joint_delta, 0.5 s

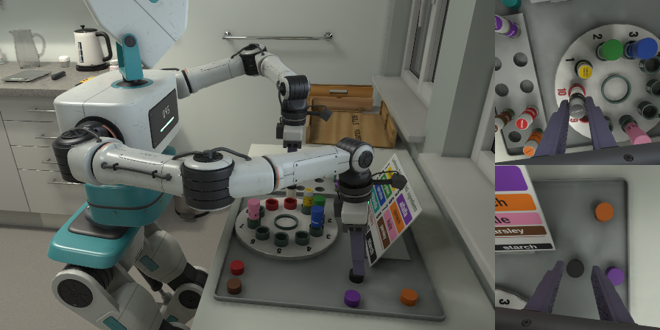R joints 94 24 -97 61 -90 81 -132, 631 -189 59, 15 -2 -99, -17 -99 0, 46. L joints 106 24 -100 93 -75 86 -113, 466 82 115, 0 0 -100, 0 -100 0, 27. Torso joints 257. Base. Camera 490 -912 642, -13 89 -44, 99 14 -1

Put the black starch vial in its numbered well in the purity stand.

L473502485512473473508494 B500500500
